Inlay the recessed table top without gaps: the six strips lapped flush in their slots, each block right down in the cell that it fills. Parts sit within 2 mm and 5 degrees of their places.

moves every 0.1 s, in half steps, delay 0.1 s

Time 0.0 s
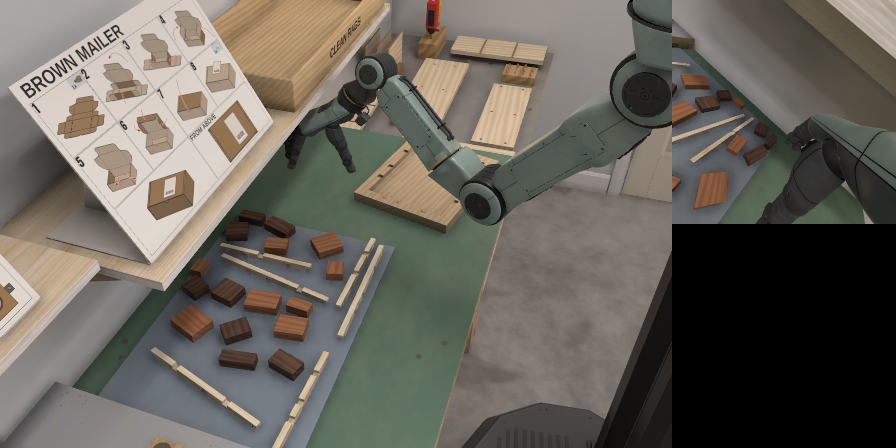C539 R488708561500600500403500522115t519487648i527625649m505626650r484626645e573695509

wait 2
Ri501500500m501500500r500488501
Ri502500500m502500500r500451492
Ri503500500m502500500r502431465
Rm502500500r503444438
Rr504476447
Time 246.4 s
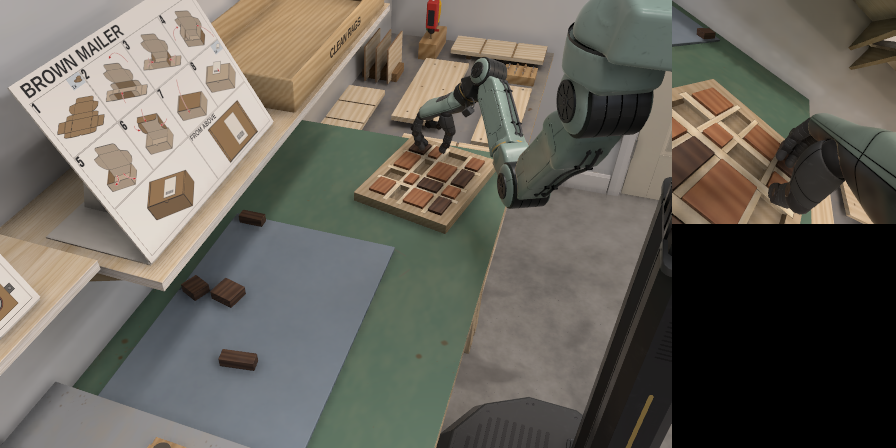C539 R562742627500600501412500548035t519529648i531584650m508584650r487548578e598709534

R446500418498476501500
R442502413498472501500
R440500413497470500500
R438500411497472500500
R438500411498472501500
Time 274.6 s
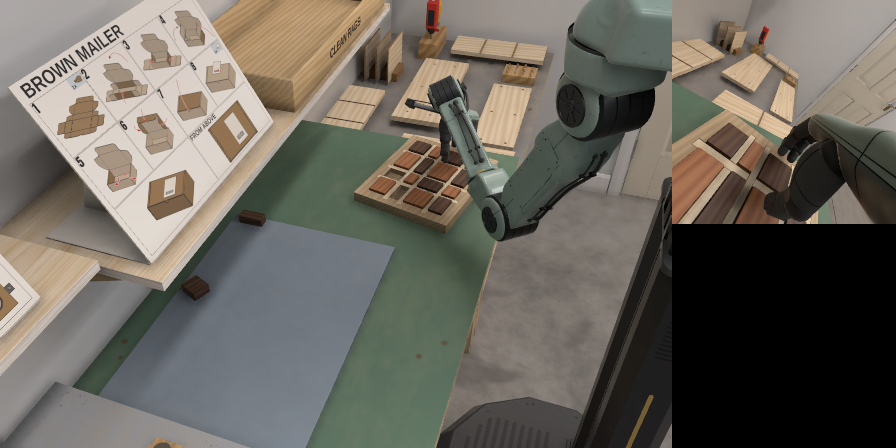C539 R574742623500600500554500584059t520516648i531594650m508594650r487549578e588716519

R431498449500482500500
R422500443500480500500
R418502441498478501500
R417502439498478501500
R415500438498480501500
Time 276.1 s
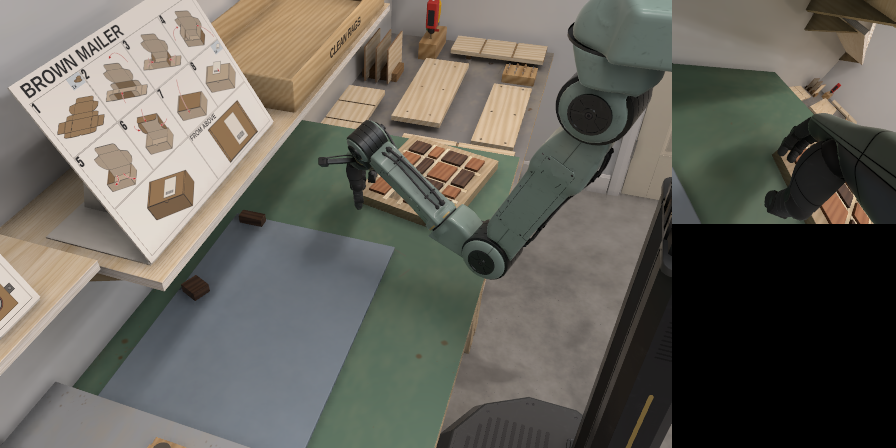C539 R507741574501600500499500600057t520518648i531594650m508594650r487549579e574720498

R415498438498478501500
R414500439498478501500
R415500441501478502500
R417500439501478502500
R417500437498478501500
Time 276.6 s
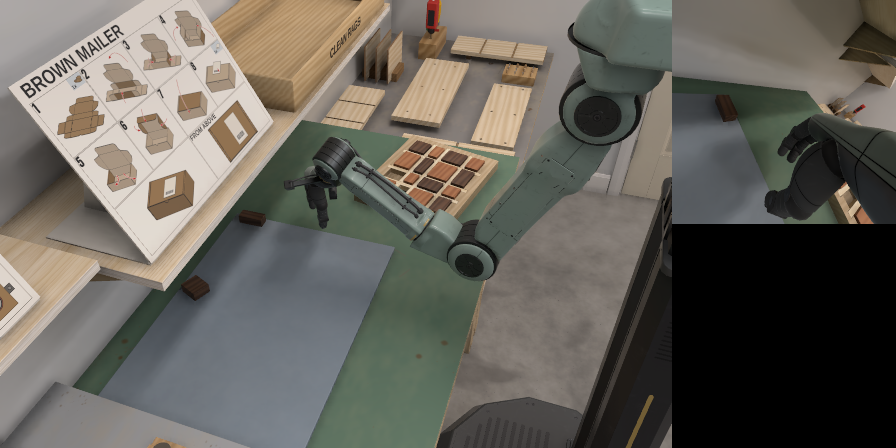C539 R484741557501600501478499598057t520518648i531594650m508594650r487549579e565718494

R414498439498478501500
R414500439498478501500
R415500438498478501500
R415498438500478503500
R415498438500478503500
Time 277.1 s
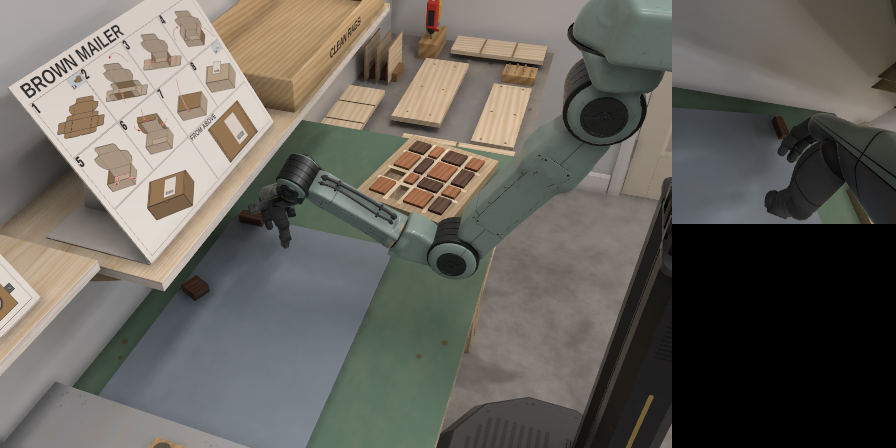C539 R460741540501600500459500591057t520518648i531594650m508594650r487549579e554713491

R417500439498478501500
R415500441498478501500
R415498441501478502500
R418498441501480502500
R422500443500480503500
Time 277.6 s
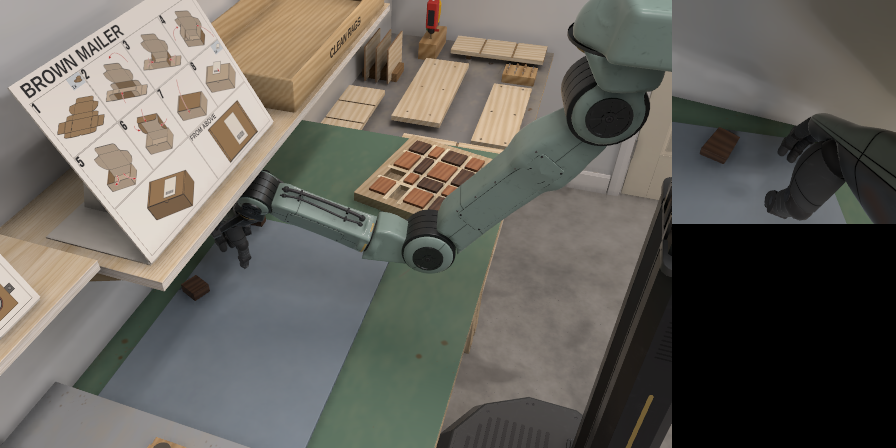C539 R436741523502600501440500580057t520518648i531594650m508594650r487549579e540704487

R432500450500482503500
R444502459500486503500
R457504472500490503500
R474508482498492501500
R486508491
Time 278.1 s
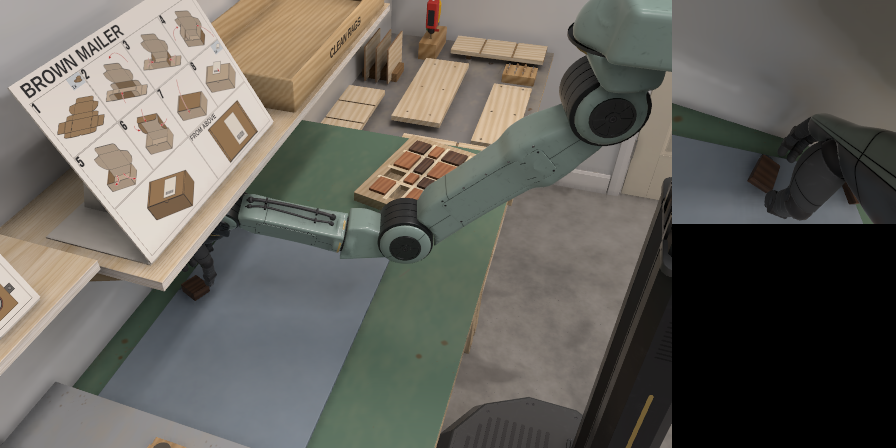C539 R419742510501600501429500571057t520518648i531593650m508594650r487549579e528694484

hold
hold
hold
hold
R498510504501500502500
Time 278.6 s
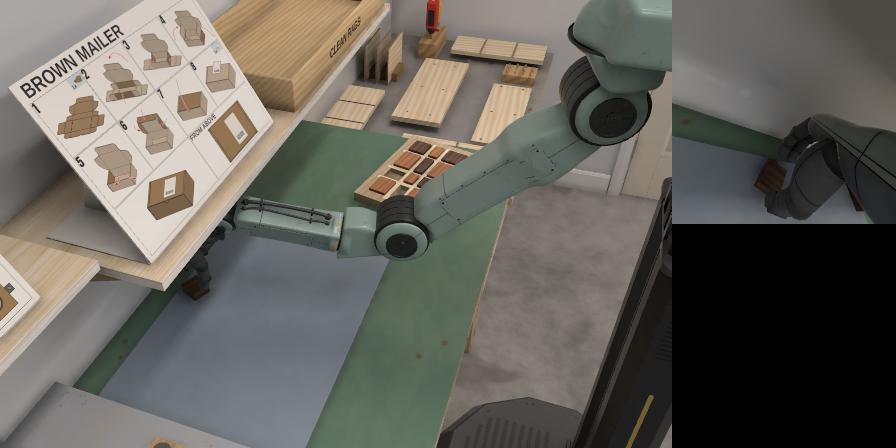C539 R417743509501600500428500569057t520518648i531593650m508594650r487549579e527693483

R495520506500502503500
R496524505
R498520504
R500518500
R500512500
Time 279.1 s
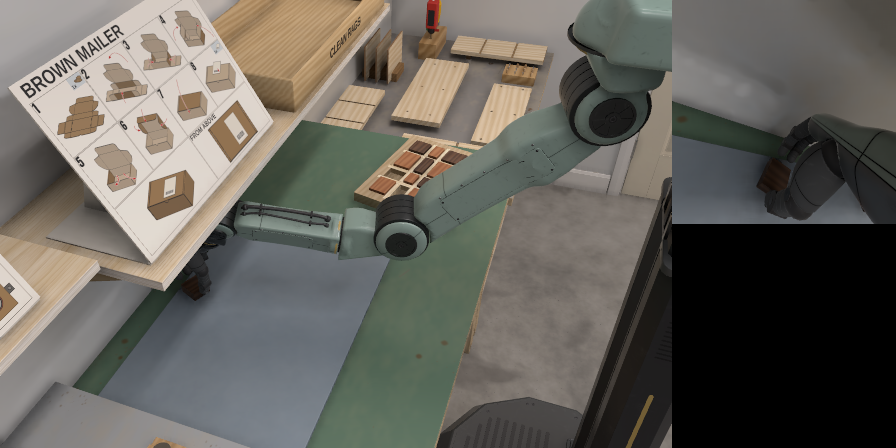C539 R416748510500600500429500570057t520518648i531593650m508594650r487549579e527693484

R500506500
R500502500
Rt500502500i500498500m500498500
Rt500505500i500494500m500495500
Rm500495500
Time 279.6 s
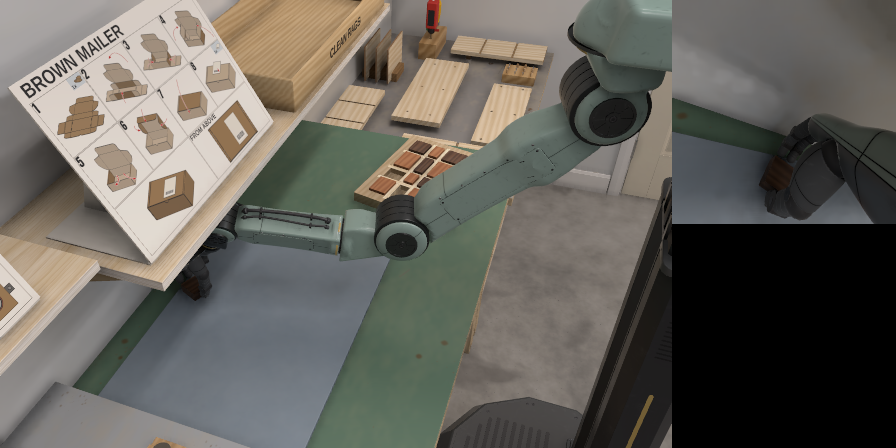C539 R416750510500600500429500570054t520519648i531592650m508593650r487549579e527693484

Rt499504500i500494500m500495500
Rt499504500i500494500m500495500
Ri500494500m500495500
Rt501500500i500498500m500499500
Rt501511498i499495498m500496498r500500499
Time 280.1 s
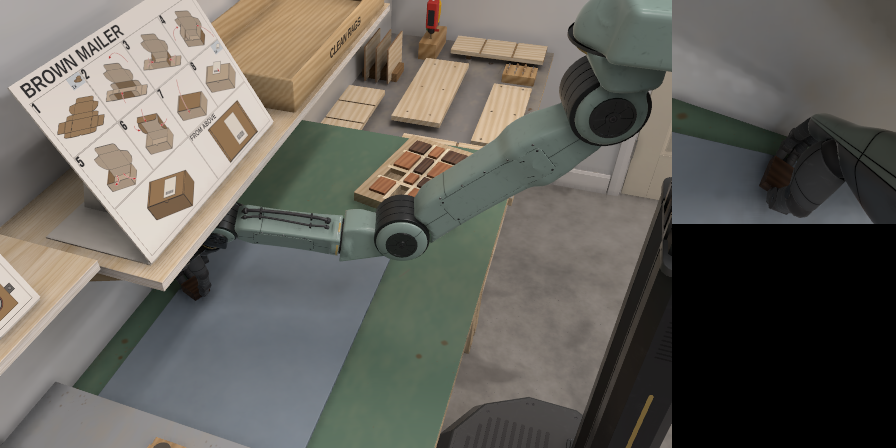C539 R416749510499600500429500570044t519522649i531585651m508586650r487549579e527693484

Rt502522496i498490497m500492497r500500496
Rt502529493i498486496m499488496
Rr500500496
Rt503528493i499485497m499487496r500500497
Rm500487496r500500497
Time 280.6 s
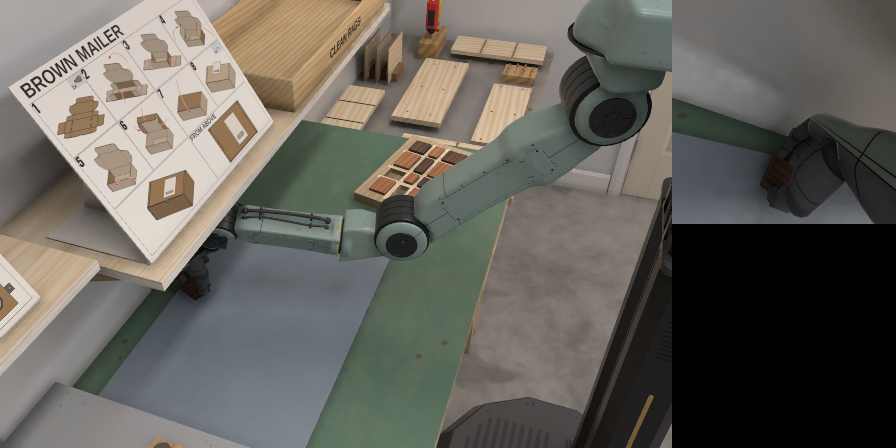C539 R416750510500600500429500570041t519524648i530585650m508585649r487549574e527693484

Rr500501497
hold
R500498500i498485496r500501497
R500488500
R501474502r500501497
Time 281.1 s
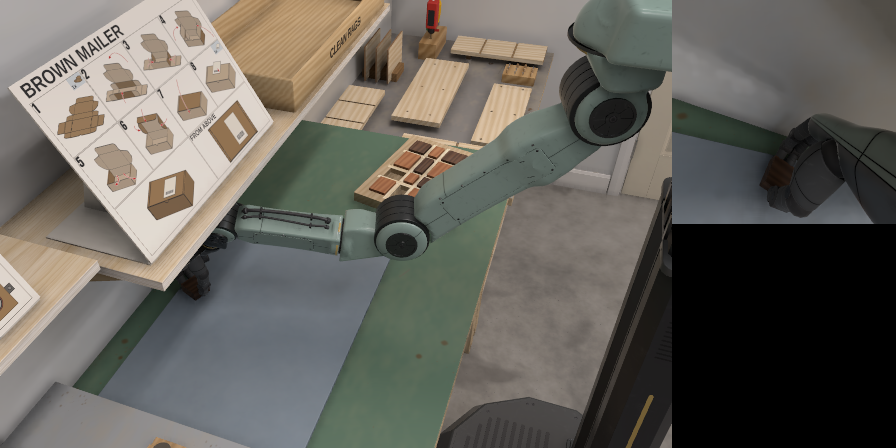C539 R416749510500600500429500570041t519524648i531584650m508585649r487550570e527693484

R506464505
R517460513
R536472529500498500500
R553486546
R567498558500498500500
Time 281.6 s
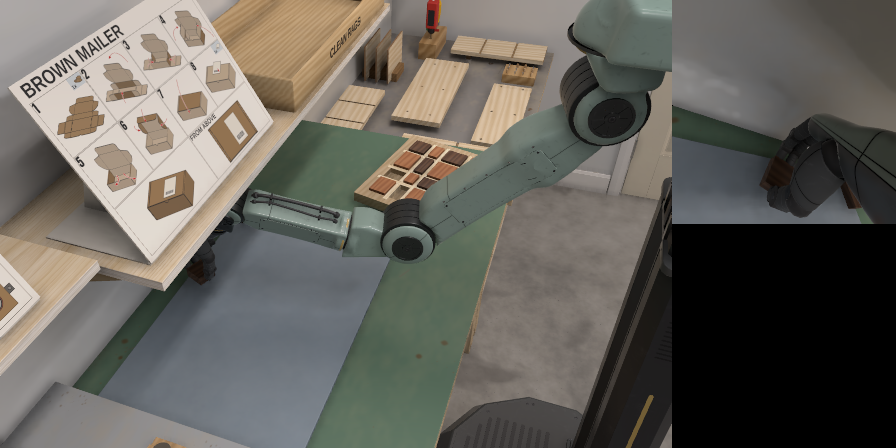C539 R422741515499600500428499569041t519524648i531584650m508585649r487551568e530696485

R574500565499496498500
R579502569
R579502569502498499500
R581502567502496499500
R581500567
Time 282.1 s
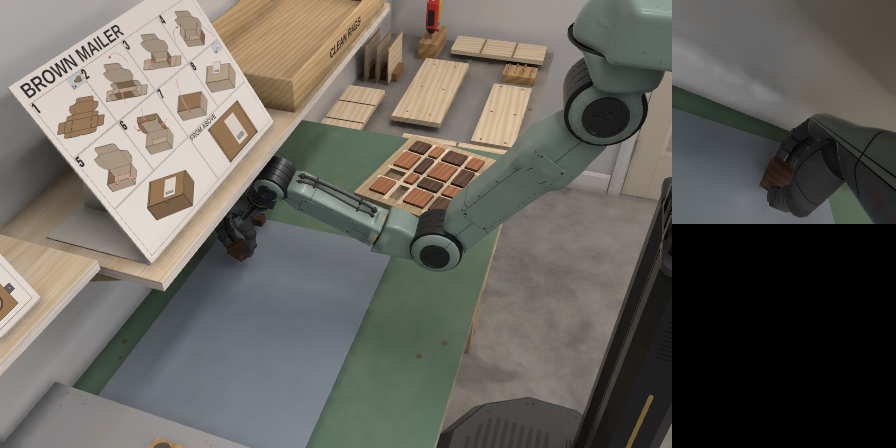C539 R443741532499600501426499567041t519524648i531584650m508585649r487551568e546708492

R579500569499498498500
R579502569499498498500
R578502567499496498500
R578502567
R578500567500498500500
